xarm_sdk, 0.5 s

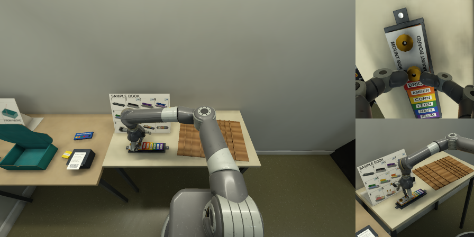R 505 421 52, -1 1 -100, 96 -28 -2, 17, tips 0 -22 158, 30 106 171, 0 18 160, -30 104 172. Base. Camera 17 157 896, 65 0 -76, 1 -100 0
arm.set_servo_cartesian([504.6, 421.4, 52.3, -179.1, -0.3, 73.5])
arm.set_gripper_position(95)
arm.move_thumb(0.0, -22.3, 158.0)
arm.move_index(30.3, 105.9, 171.1)
arm.move_middle(0.0, 17.9, 160.0)
arm.move_ring(-30.3, 104.4, 171.8)
base.move(0.0, 0.0, 0.0)

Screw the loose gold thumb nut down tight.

arm.set_servo_cartesian([503.4, 420.0, 51.0, -178.9, -0.1, 14.1])
arm.set_gripper_position(13)
arm.move_thumb(0.0, -17.4, 155.8)
arm.move_index(30.3, 101.0, 174.1)
arm.move_middle(0.0, 10.1, 156.8)
arm.move_ring(-30.3, 98.0, 175.3)
base.move(0.1, 0.0, 0.0)
